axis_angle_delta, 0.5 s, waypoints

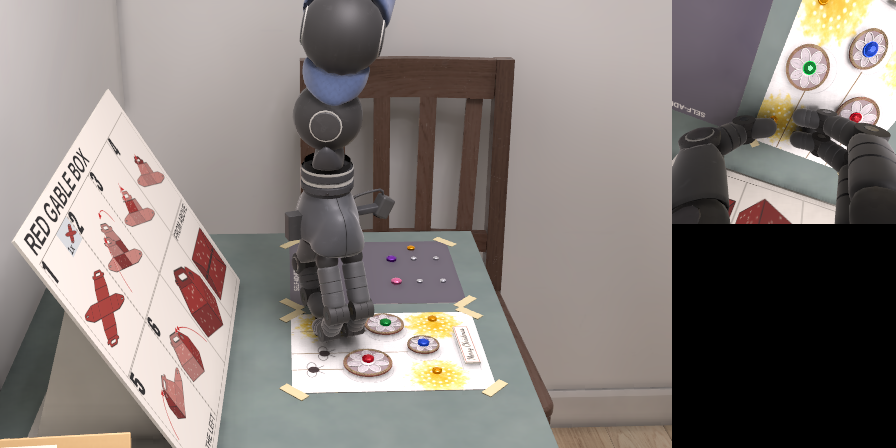R 634 -553 809, 0 0 -100, 35 94 0, 17, tips 0 -20 159, 15 19 160, -15 18 160. Base. Camera 1353 211 1426, -63 -66 -42, -73 69 1

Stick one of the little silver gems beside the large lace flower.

position: -7.2 0.5 2.5; rotation: 0.99 0.08 -0.15 0.5; gripper: 1.5; thumb: 0.0 0.1 0.0; index: 0.0 -0.1 0.0; middle: 0.0 -0.1 -0.1
base: 0.0 0.0 0.0
